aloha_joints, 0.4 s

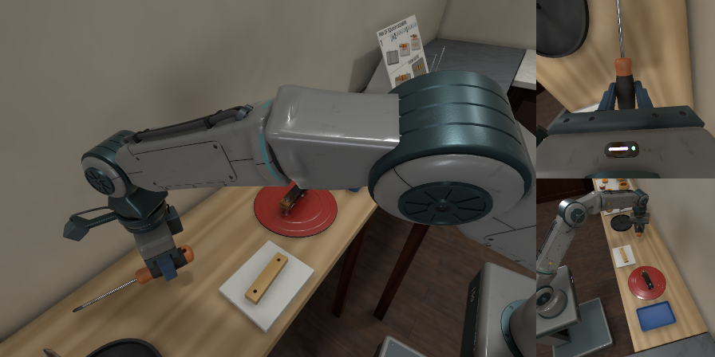R joints -34 52 -23 61 18 70 128, 664 252 72, 0 -1 -100, 91 -42 0, 33. Torso joints 482. Base. Camera 340 392 507, 44 -64 -63, -83 -55 -2
[-0.588, 0.902, -0.394, 1.070, 0.321, 1.230, 2.231, 0.30, 0.482, 0.000, 0.000, 0.000]

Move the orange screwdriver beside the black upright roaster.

[-0.583, 0.996, -0.398, 1.051, 0.360, 1.152, 2.321, 0.21, 0.482, 0.000, 0.000, 0.000]
